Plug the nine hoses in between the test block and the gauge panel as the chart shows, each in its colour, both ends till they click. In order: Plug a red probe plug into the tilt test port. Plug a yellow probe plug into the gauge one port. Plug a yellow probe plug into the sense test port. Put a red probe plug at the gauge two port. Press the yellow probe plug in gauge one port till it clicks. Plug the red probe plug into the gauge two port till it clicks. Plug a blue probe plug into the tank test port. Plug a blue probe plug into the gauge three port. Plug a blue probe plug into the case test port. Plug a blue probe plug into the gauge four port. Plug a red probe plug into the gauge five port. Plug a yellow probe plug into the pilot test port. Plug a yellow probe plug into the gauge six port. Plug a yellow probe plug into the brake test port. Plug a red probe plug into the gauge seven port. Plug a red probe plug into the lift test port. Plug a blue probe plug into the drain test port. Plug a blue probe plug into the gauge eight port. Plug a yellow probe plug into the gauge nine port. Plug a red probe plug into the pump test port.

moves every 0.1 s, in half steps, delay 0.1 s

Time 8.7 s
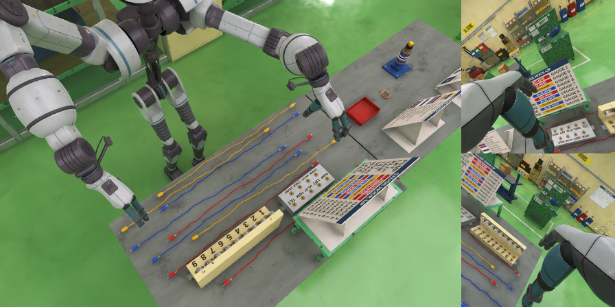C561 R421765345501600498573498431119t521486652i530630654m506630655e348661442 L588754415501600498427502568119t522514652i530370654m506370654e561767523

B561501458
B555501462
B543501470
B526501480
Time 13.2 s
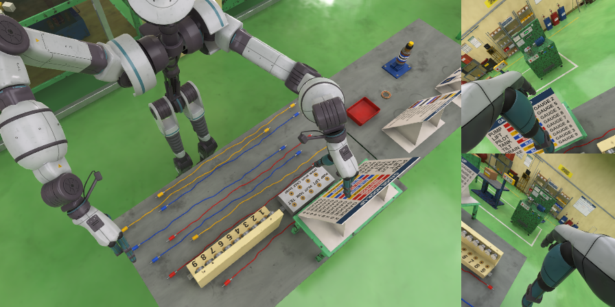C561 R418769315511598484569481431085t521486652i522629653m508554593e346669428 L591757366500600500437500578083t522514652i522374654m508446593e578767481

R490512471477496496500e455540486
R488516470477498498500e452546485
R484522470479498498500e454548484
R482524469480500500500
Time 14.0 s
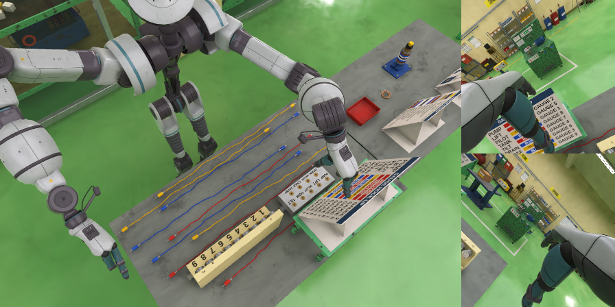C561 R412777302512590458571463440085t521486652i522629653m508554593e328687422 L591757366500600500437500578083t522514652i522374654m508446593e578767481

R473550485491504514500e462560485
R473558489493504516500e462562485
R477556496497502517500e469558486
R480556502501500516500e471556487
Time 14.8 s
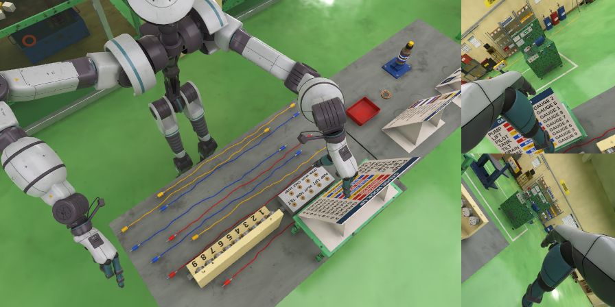C561 R403798300493588453577475441085t521486652i522629653m508554593e316709416 L591758366500600500437500578083t522514652i522374654m508446593e578768481

R495546517509492513500e486538492
R498544519508492511500e490534492
R501538518506494511500e492532491
R503532518506494509500e493528493
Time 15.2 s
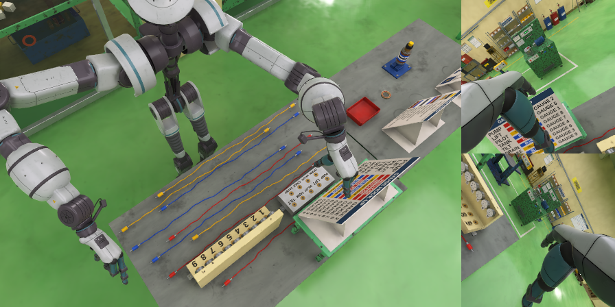C561 R401808303487589457581485444085t521486652i522629653m508554593e313718415 L591757366500600500437500578083t522514652i522374654m508446593e578768481

R503526514505494507500e495524495
R502520512505494505500e495518497
R502516508505496503500e499512496
R501506504502498502500e500504498
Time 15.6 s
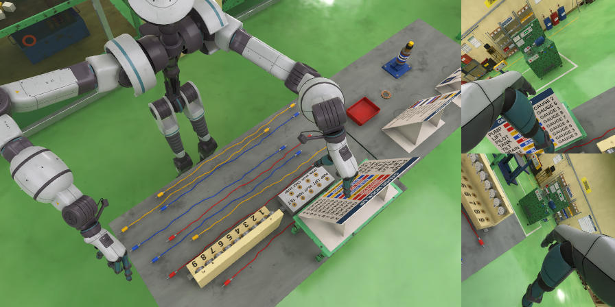C561 R402814306484590460584492447085t521486652i522629653m508554593e312723413 L591758366500600500437500578083t522514652i522374654m508446593e578768481

Re500504498
hold
hold
hold
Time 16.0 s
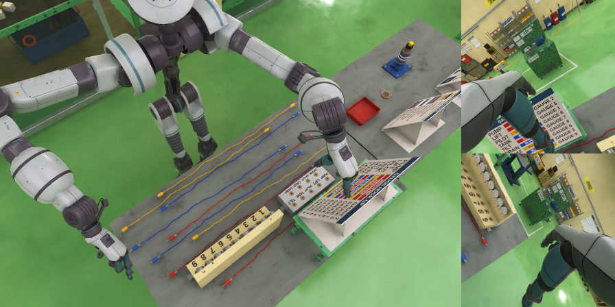C561 R402815307483590461585493447085t521486652i522629653m508554593e312724413 L591757366500600500437500578083t522514652i522375654m508446593e578767481

hold
hold
hold
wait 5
Rt500502501i499491502 L527470525t500498501i499503501
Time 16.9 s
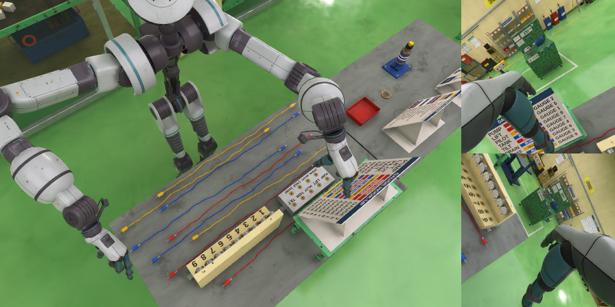C561 R402815307483590461585493447085t521486652i522629653m508554593e312724413 L591757366500600500437500578083t522514652i522375654m508446593e578767481

Rt500506501i499487502 L553444551t500495501i499506500
Rt500509501i500485501 L572440578t500491501i500509500
Rt500511501i500488500 L572470588t500489501i500509499
Rt500511501i500489500 L573502594t500488501
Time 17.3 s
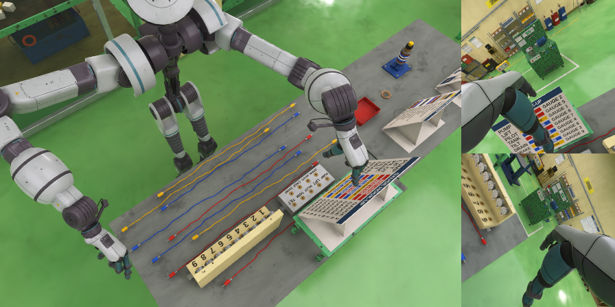C561 R402815307483590461585493447075t521490653i521617655m508554593e312724413 L599749374500600500437500578076t522510653i521382656m508446593e582764486

Ri500490500 L568522591i500505499
Rt500504498i500489500 L562544590t500496498i500507500e541542586
Rt500506499i500489500 L558556587t500494499i500510496e538546588
R500498500t500509499i500489500 L553564583t500492500i501511491e532550590
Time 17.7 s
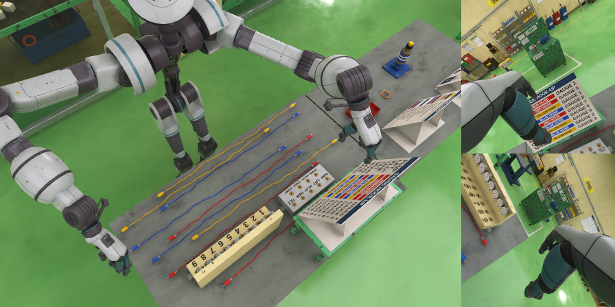C561 R402815307483590461585493447056t522502654i521603654m508554593e312724413 L613753393500600499437501578059t522498654i522390654m508446593e591770502

Rt500510500i501489500 L550570582500498502500t500491499i502511486
Rt500511500i501489500 L548576578t500490493i502509485
Rt500511500i501489500 L547580574t501489486i502509490
Rt499512500i500496500 L544586571502500500500t502489482i502509495
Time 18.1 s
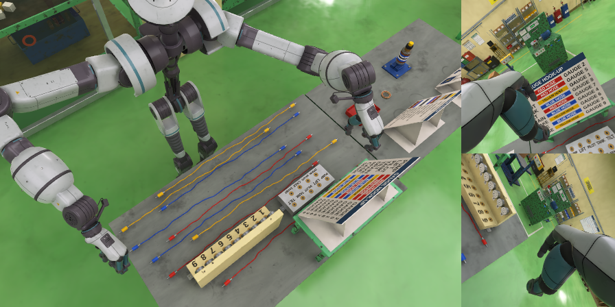C561 R402815307484590461585493447039t522513653i522590654m508554593e312723413 L624766410500600499437501577041t522487652i524406640m508446593e596781521

Rt500511500i501496500 L544588569t502492486i502509498
Rt500510500i500497500 L542590567t501492492i501506499
Rt500510500 L541590565t500491498i500504500
Rt500501500 L540594561t500491499
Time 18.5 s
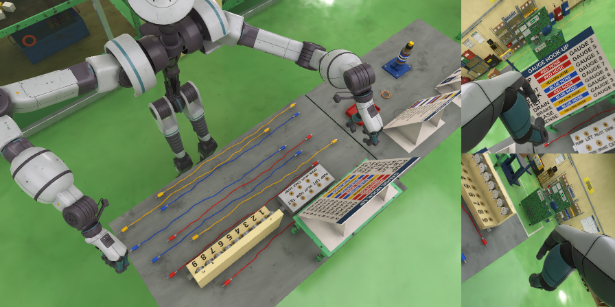C561 R402815307483590461585493447022t521526653i523584655m508554593e312723413 L632784424500600500437500577023t524475634i526416635m508446593e597791538

Rt500503499i501494499m500500497 L540598558t500504502i500501500e494532583
Rt500501500i500500501m500501500 L539598556t501502499i501504499m500500497
Rt500504500i500501500m500500501 L539600556500498502500t500501500i500500499m500499500
Rm500500502 L539600552t500495499i500499500m500500501
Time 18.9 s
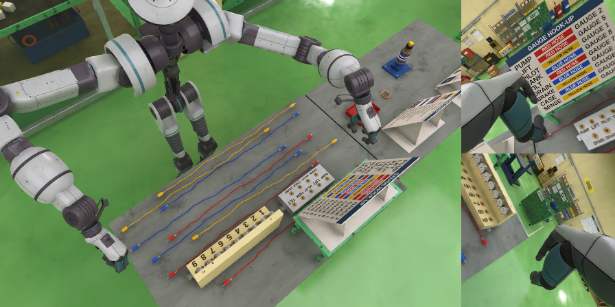C561 R402815307483590461585493447016t521531653i523579654m508554591e312723413 L640803436500600500437500577020t524472634i526418635m508446592e596798555

Rt500501500i500498499 L540602549t500495500m500500502
Rt500504499i500495499m500500497 L539602545t500500499i500501500
Rt500499500i500501500m500500499 L541604543t500499499i500503499m500500498
Rt500503500i500499500 L540606539t500498500i500500501m500500499
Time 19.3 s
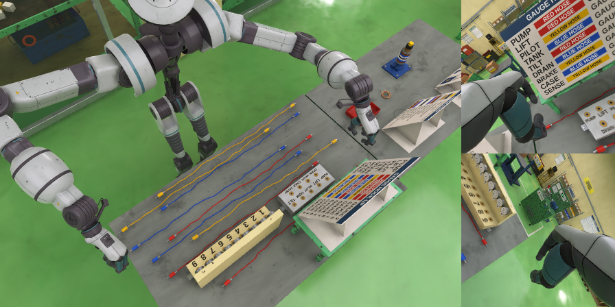C561 R402815307483590461585493447013t521533653i523580654m509554593e312723413 L648824446500600500436499577015t524467633i526418635m508446593e593804567

Rt500506499i500497499m500500497 L542606537t500498500i500501500
Rt501508499i501493499 L543606532i500498501m500500501
Rt500498501i500503501m500500502 L544608526e485522515
Rm500500503 L545610520500498498500
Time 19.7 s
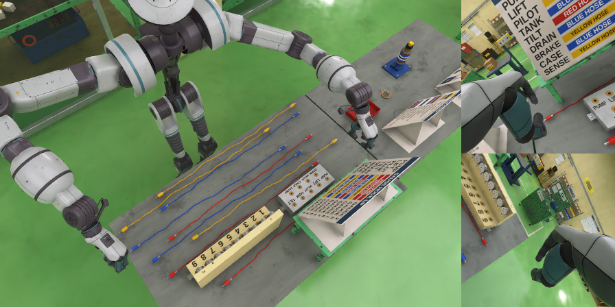C561 R402815307483590461585493447006t522539652i524576653m509555589e312723413 L657845454499600500436499577013t524466633i526419635m508446592e589809574

Ri499506501 L545610514
Rt500498500m500500501 L548610505
L550606494
L549592478
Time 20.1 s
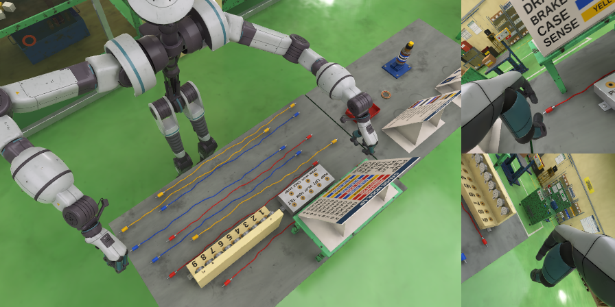C561 R402815307483590461585493447013t521534653i523581655m509555592e312723413 L666867457499600500436499577014t524466633i526418635m508446593e587815571

L543576467
L532552467
L522534477
L510514488
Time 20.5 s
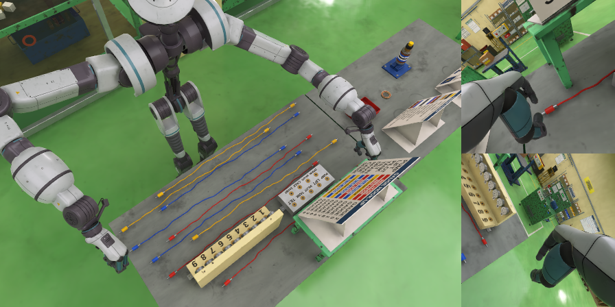C561 R402815307483590461585493447013t521534653i523581655m509554593e312723413 L675883452499600501436499577014t524466633i526418636m508446593e585820558

hold
hold
hold
hold
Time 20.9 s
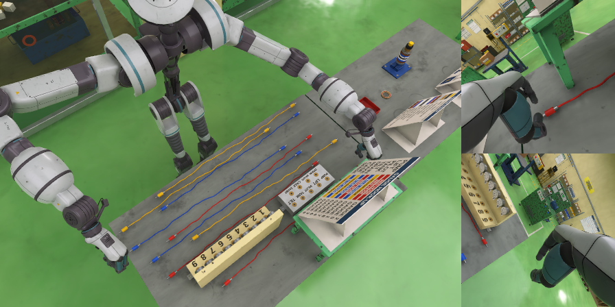C561 R402815307483590461585493447013t521534653i523581655m509554593e312723413 L676885451500600500436500577014t524466633i526418636m508446593e585820555

L488516492
L477532486
L477546486
L488542492
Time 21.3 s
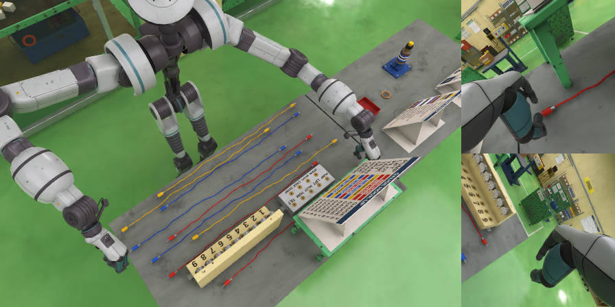C561 R402815307483590461585493447013t521534653i523581655m509554593e312723413 L674888450500600501436499577014t524466633i526418636m508446593e584822555

L498536498
L498530500
L500518498
L500506500
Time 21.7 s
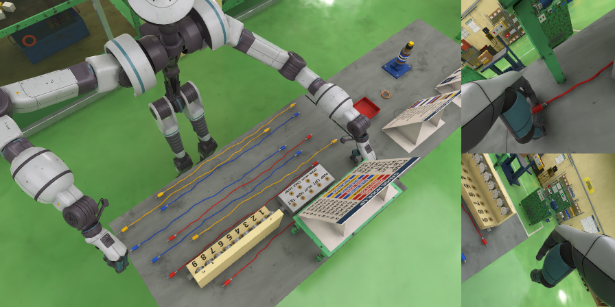C561 R402815307483590461585493447013t521534653i523581655m509554593e312723413 L672896449500600500436500577014t524466633i526418636m508446593e582825553

hold
R500500500 Lt500499500i500502500
Lt500496500i500505500
hold
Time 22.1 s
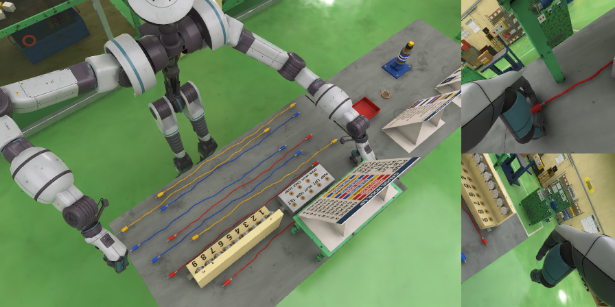C561 R402815307483590461585493447013t521534653i523581655m509554593e312723413 L672896449500600500436500577014t524466633i526418635m508446593e582825553

Lt500496500i501505500
Li501504500
Li501504500
Lt500498500i500504500
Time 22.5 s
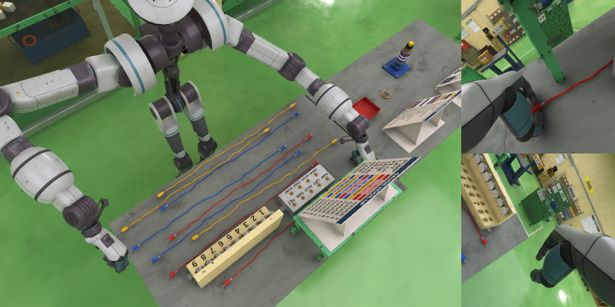C561 R402815307483590461585493447013t521534653i523581655m509554593e312723413 L672897449500600500436500577007t525462633i527424635m508446593e582825553

Lt500497500i500504500
Lt499500500i499499500
Lt500499499i500500499
Lt500497498i500502498m500500497
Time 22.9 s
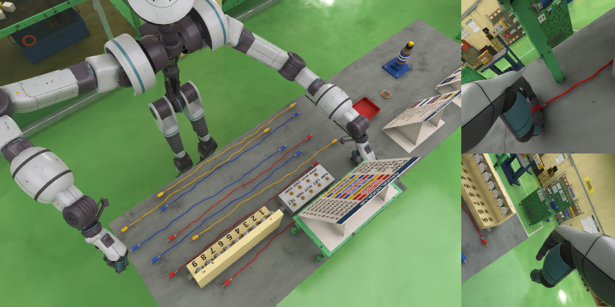C561 R402815307483590461585493447013t521534653i523581655m509554593e312723413 L672897449500600500436500577004t524460633i527427635m509446593e582825553

Lt501495498i501505498m500501496
L500498500
L500488500i501505499m500500496
L500472502t501495499m500500496
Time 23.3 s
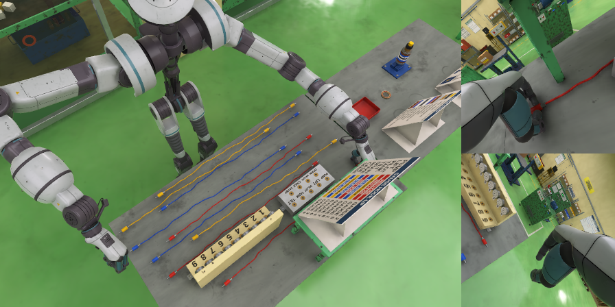C561 R402815307483590461585493447013t521534653i523581655m509554593e312723413 L672897449500600500436500577002t524459632i527428634m509446589e582825553

L501438514m500500496
L499406527m500500496e520466553
L494386530498500500500t500494498i500505498m500500496e522458561
L485384519496502501500e519460553
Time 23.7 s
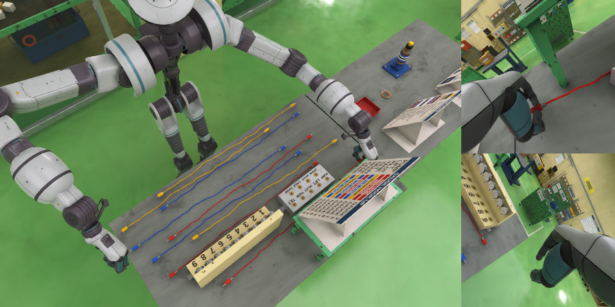C561 R402815307483590461585493447013t521534653i523581655m509554593e312723413 L673885451501600500436500576002t524459633i527428635m509446585e584822559

L479384506494504499500i501505498m500500496e515464546
L475386497491506498500
L471386487485510497500
L466388480481512496500t501495498m500498499
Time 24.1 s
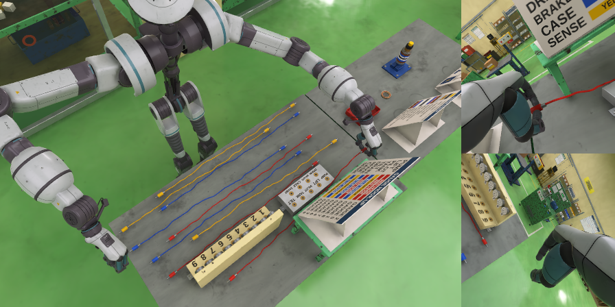C561 R402815307483590461585493447013t521534653i523581655m509554593e312723413 L669862453503600496437504578001t524459633i527428635m509446580e587814569

L460392473479512496500
L457394466479512496500
L456396462481512496500
L455400458482512493500
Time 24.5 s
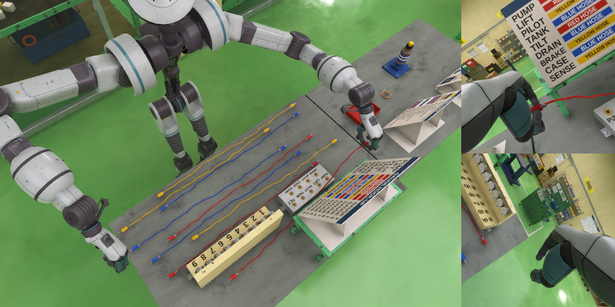C561 R402814307483590461585493447013t521534653i523581655m509554593e312723413 L662840447506598483444518581002t524459633i527428635m509444579e588811575

L452404454482512493500
L452412454483512495500
L467442468
hold
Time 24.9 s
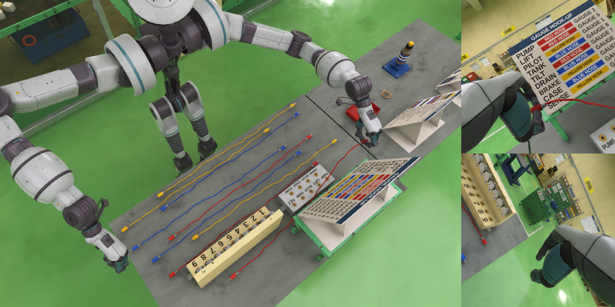C561 R402815307483590461585493447013t521534653i523581655m509554593e312723413 L652821438509595471452530582002t524459633i527428635m509444579e589809574

hold
hold
L502498502498500500500
hold
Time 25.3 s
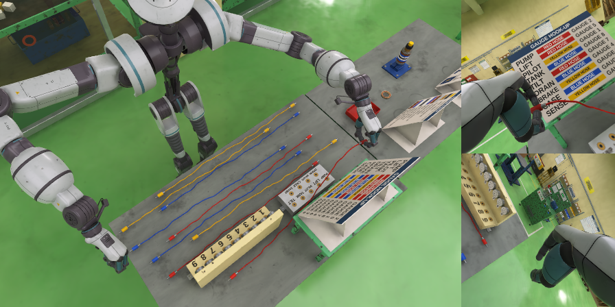C561 R402815307483590461585493447013t521534653i523581655m509554593e312723413 L651818436508595469453531582002t524459633i527428635m509444579e589809573

hold
hold
hold
hold
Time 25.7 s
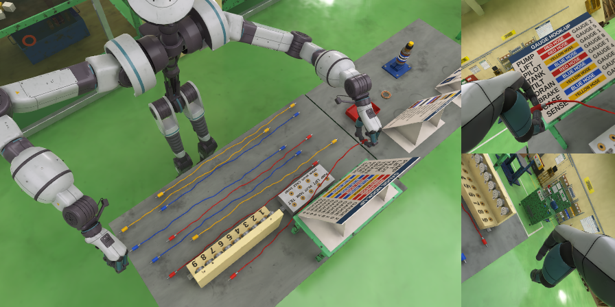C561 R402815307483590461585493447013t521534653i523581655m509554593e312723413 L651817436508594468453532582002t524459633i527428635m509444579e589809574

hold
hold
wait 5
L480464479493504497500
L459430459487508496500
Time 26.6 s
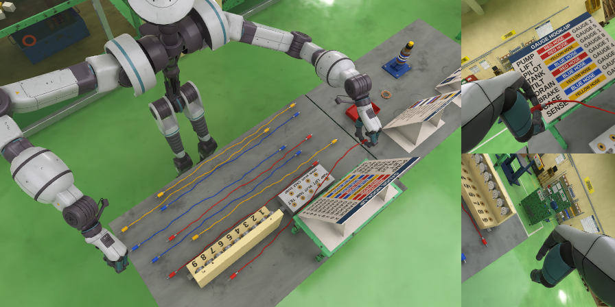C561 R402815307483590461585493447013t521534653i523581655m509554593e312723413 L651817436508594468453532582002t524459633i527428635m509444579e589809574

L444408444485510495500
L444414442487510494500
L442416440485510495500t502495498
L443416440485508495500e508494456
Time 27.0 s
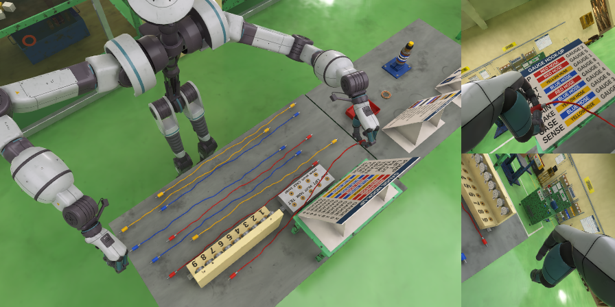C561 R402815307483590461585493447013t521534653i523581655m509554593e312723413 L640800424509590458460542582002t524459633i527428635m509444579e590809568

L443418440485508495500
L443420440487508494500
L439422436485510497500
L438422435485510497500
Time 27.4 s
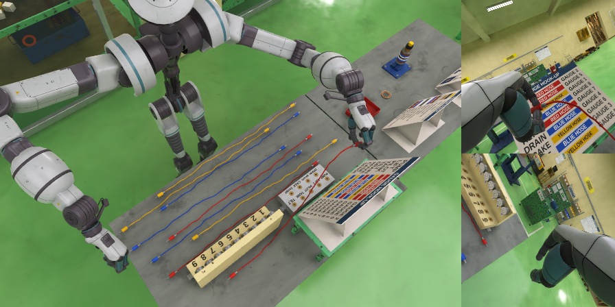C561 R402814307483590461585493447013t521534653i523581655m509554593e312723413 L629783412510586449466551579003t524459633i527428635m509444579e592808557

L440424434487508496500
L440424434487508494500
L438426435485508495500
L436426435485508497500
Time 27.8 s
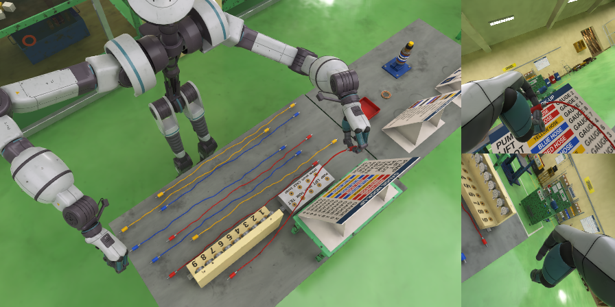C561 R402815307483590461585493447013t521534653i523581655m509554593e312723413 L616767398509580441472559576003t524459633i527428635m509444579e592806543

L436428435487508496500
L436428433487508494500
L436432433487508494500
L434430431487506496500
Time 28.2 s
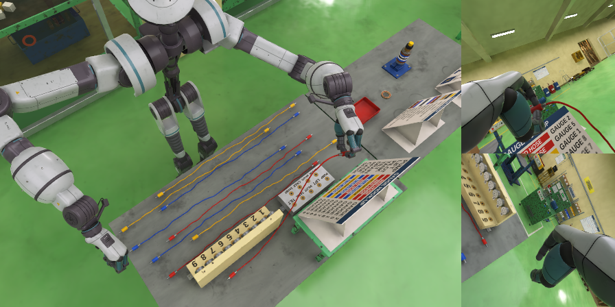C561 R402815307483590461585493447013t521534653i523581655m509554593e312723413 L603753384508574433479566572003t524459633i527428635m509444579e591804528

L434432431487506496500
L432432432487508496500
L434434431487508494500
L432432432487506494500
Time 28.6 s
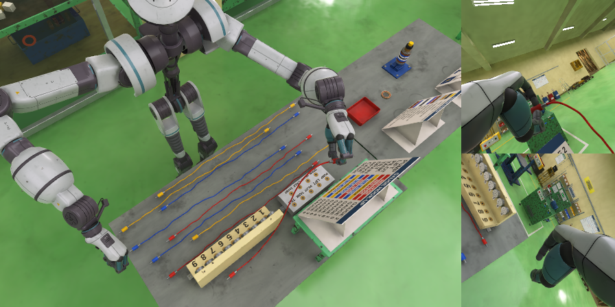C561 R402815307483590461585493447013t521534653i523581655m509554593e312723413 L590739370506568427484573567003t524459633i527428635m509444579e587800512

L432436432487506496500
L430438432487506496500
L429436430487508496500
L429438430487508496500
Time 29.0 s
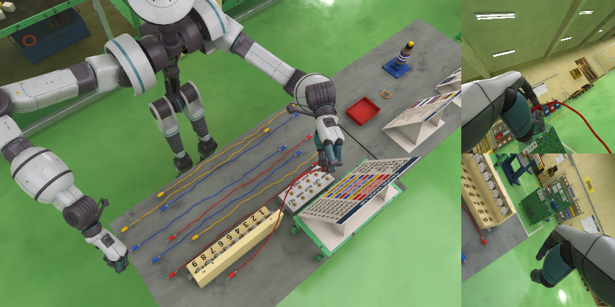C561 R402815307483590461585493447013t521534653i523581655m509554593e312723413 L576725355505562422489578561003t524459633i527428635m509444579e582794496

L429438430487506496500
L429438430487506496500
L427438431489506496500e463454436
L425442431489506496500e476436452
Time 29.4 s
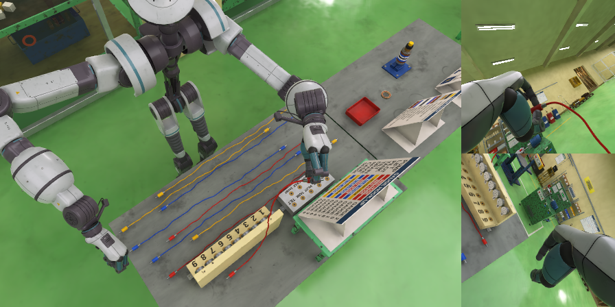C561 R402815307483590461585493447013t521534653i523581655m509554593e312723413 L562712341502556417494583555003t524459633i527428635m509444579e574787481

L424442431489504496500e474436452
L426442433489504496500
L425444431489506498500
L425442429491506498500
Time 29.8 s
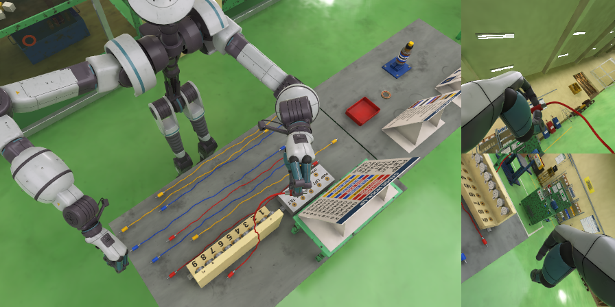C561 R402815307483590461585493447013t521534653i523581655m509554593e312723413 L547701326500550414498586550003t524459633i527428635m509444579e568775470

L423442429493502497500
L421444430
L419446430e435424449
L420446432e449400467
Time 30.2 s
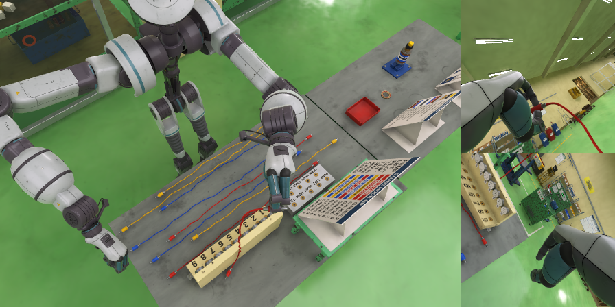C561 R402815307483590461585493447013t521534653i523581655m509554593e312723413 L531689312499548412501588548003t524459633i527428635m509444579e555763457

L429450438e459392479
L441458448e460402485
L460470461e470424492
L473478475e479442498
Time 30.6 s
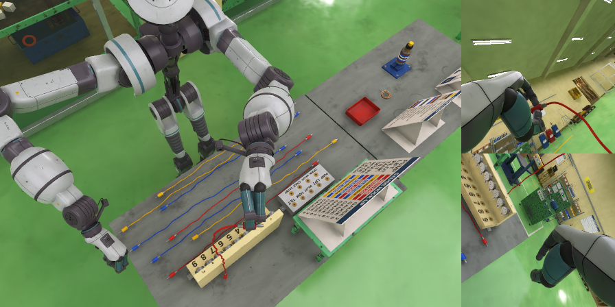C561 R402815307483590461585493447013t521534653i523581655m509554593e312723413 L517680299500547412501588547003t524459633i527428635m509444579e545743451

L489490488e490468500
L499496496
hold
hold
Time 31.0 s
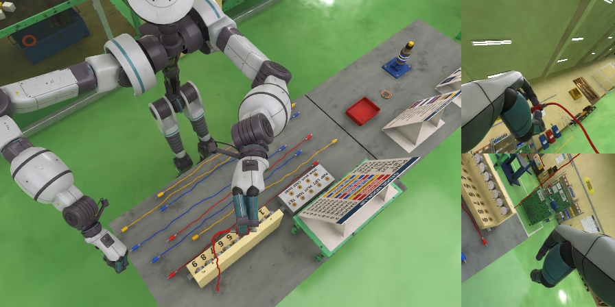C561 R402815307483590461585493447013t521534653i523581655m509554593e312723413 L514677297500547412500588547003t524459633i527429635m509444579e542735451

hold
hold
hold
hold
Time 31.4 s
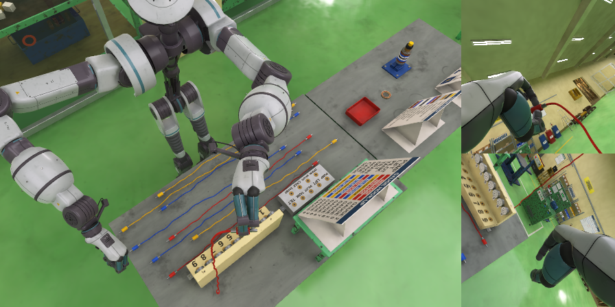C561 R402815307483590461585493447013t521534653i523581655m509554593e312723413 L515677297500547412500588547003t524459633i527429635m509444579e542735451

hold
hold
hold
hold
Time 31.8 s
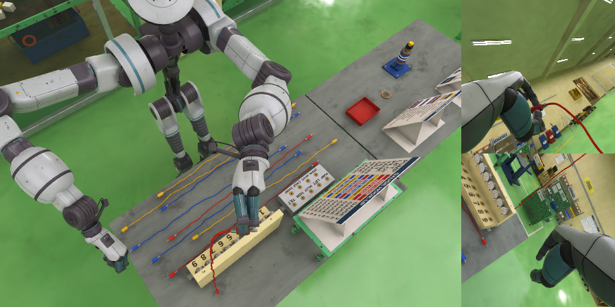C561 R402815307483590461585493447013t521534653i523581655m509554593e312723413 L515677297500547412500588547003t524459633i527429635m509444579e542735451

hold
hold
hold
hold
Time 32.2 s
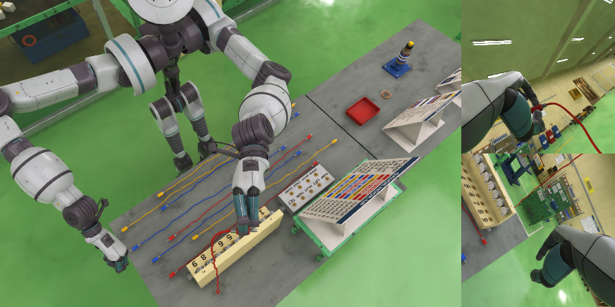C561 R402815307483590461585493447013t521534653i523581655m509554593e312723413 L515677297500547412500588547003t524459633i527429635m509444579e542735451

hold
hold
hold
hold
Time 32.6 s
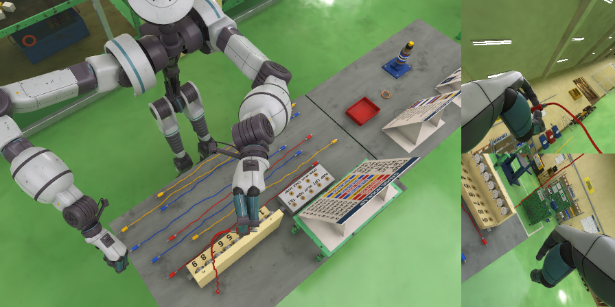C561 R402815307483590461585493447013t521534653i523581655m509554593e312723413 L515677297500547412500588547003t524459633i527429635m509444579e542735451

hold
hold
hold
hold
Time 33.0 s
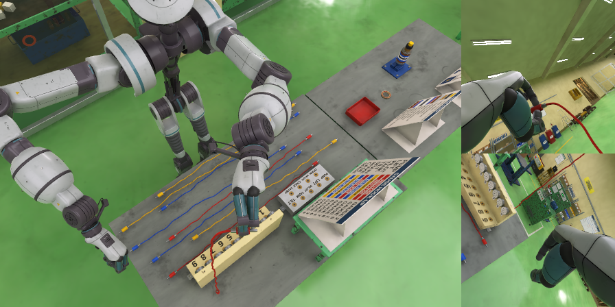C561 R402815307483590461585493447013t521534653i523581655m509554593e312723413 L515677297500547412500588547003t524459633i527429635m509444579e542735451

hold
hold
hold
hold
